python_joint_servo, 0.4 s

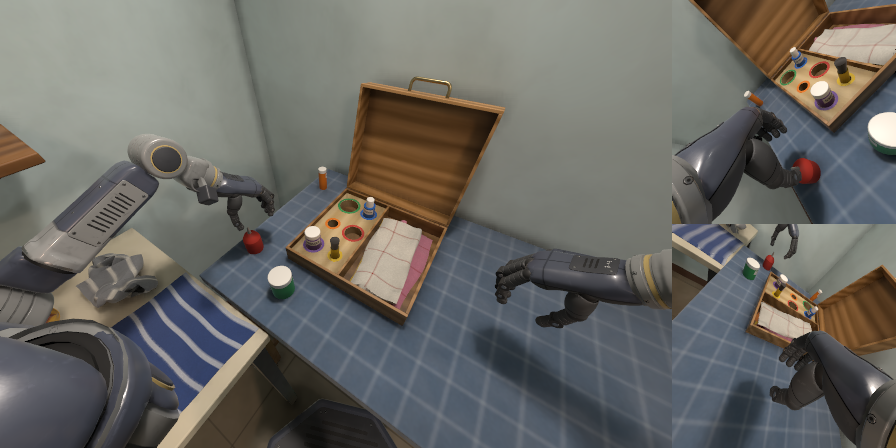R joints 91 85 -66 121 114 -79 -22, 337 -246 163, 0 0 -100, 57 82 0, 41, tips 15 19 124, 21 75 125, 4 75 125, -13 75 122, -27 78 109. L joints 73 78 -71 98 90 -74 -15, 483 296 119, 0 0 -100, -80 60 0, 63, tips 15 -7 124, 21 -86 126, 4 -86 126, -13 -86 121, -27 -88 110. Torso joints 468. Base. Head 11 46. Camera 111 16 531, 68 14 -72, 20 -98 0
right.servo_j([1.592, 1.491, -1.147, 2.119, 1.981, -1.378, -0.388])
right.gripper.move(0.041)
right.move_thumb(0.015, 0.019, 0.124)
right.move_index(0.021, 0.075, 0.125)
right.move_middle(0.004, 0.075, 0.125)
right.move_ring(-0.013, 0.075, 0.122)
right.move_little(-0.027, 0.078, 0.109)
left.servo_j([1.282, 1.361, -1.240, 1.716, 1.569, -1.297, -0.264])
left.gripper.move(0.063)
left.move_thumb(0.015, -0.007, 0.124)
left.move_index(0.021, -0.086, 0.126)
left.move_middle(0.004, -0.086, 0.126)
left.move_ring(-0.013, -0.086, 0.121)
left.move_little(-0.027, -0.088, 0.110)
torso.move(0.468)
base.move(0.000, 0.000, 0.000)
head.move(0.199, 0.800)

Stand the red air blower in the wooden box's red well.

right.servo_j([1.591, 1.490, -1.149, 2.119, 1.980, -1.377, -0.388])
left.servo_j([1.319, 1.309, -1.263, 1.656, 1.594, -1.305, -0.442])
left.gripper.move(0.064)
left.move_middle(0.004, -0.086, 0.125)
left.move_little(-0.028, -0.090, 0.109)
base.move(0.000, 0.000, 0.001)
